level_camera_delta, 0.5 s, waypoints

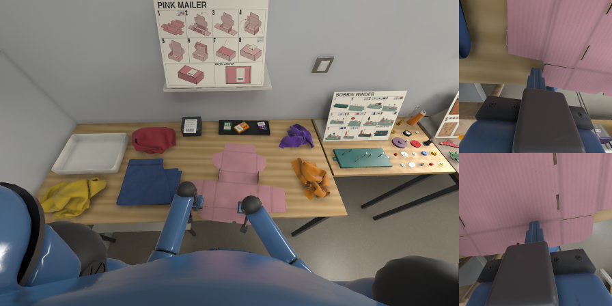R 85 891 259, 1 98 21, 99 1 -10, 0. L -166 886 269, 0 100 1, 99 0 -10, 0. Base. Camera 918, 0 83 56, 100 0 0

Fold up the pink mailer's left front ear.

R499516498500500500501 L511519496499500499501 B500500500
